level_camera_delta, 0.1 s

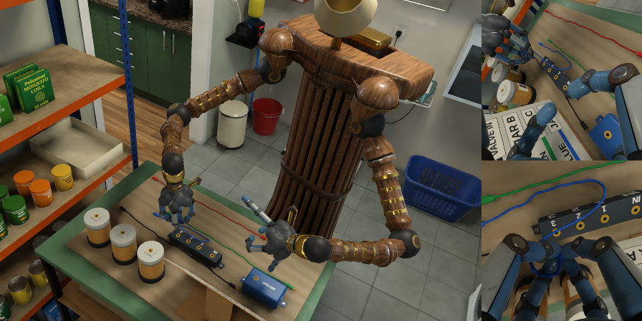R -114 1222 1045, 9 99 -7, -3 -6 -100, 7, tips 0 -15 175, 12 0 174, 0 12 174, -15 0 174. L 169 1110 914, -58 55 60, 70 -4 71, 27, tips 0 24 163, 146 0 157, 0 -23 163, -146 0 158. Base. Camera 1364, 7 65 76, 99 -11 0

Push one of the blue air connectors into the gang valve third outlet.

R500505500500500500493t499519487i475498482m499479486r530497477 L500500500500500500501t500501500i501500499m500500500r500500501 B500500500
